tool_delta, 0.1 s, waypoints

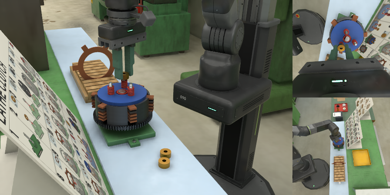R -54 283 734, 0 100 0, -69 0 -73, 23. Base. Camera 429, 0 43 90, 100 0 0

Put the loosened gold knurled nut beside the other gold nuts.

R500500500500500467492 B500500500
